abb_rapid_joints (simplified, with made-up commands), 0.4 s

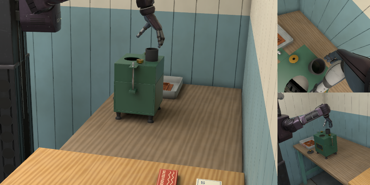R joints 115 38 -120 93 96 -65 61, 535 -143 342, -34 9 -93, 93 -11 -35, 81, tips 12 -10 103, 17 89 104, 3 90 105, -11 90 102, -24 88 86. Torso joints 711. Base. Camera 513 -1968 683, -1 95 -30, 100 2 3
MoveAbsJ [114.6,37.7,-119.6,93.3,95.8,-64.9,60.8], v10, fine, tool0;
g_MoveTo 80.6;
Set_thumb [12.4,-10.2,103.3];
Set_index [17.3,89.0,104.2];
Set_middle [2.9,89.7,104.9];
Set_ring [-10.6,90.3,102.0];
Set_little [-23.9,87.6,85.9];
Set_torso [711.0];
Set_base [0.0,0.0,0.0];

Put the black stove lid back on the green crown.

MoveAbsJ [114.5,37.6,-119.6,92.9,95.8,-64.8,60.6], v10, fine, tool0;
Set_thumb [12.4,-10.3,103.5];
Set_index [19.5,88.9,104.3];
Set_middle [3.9,89.7,104.9];
Set_ring [-10.6,51.3,96.0];
Set_little [-22.0,64.6,91.9];
Set_base [0.1,0.0,0.0];
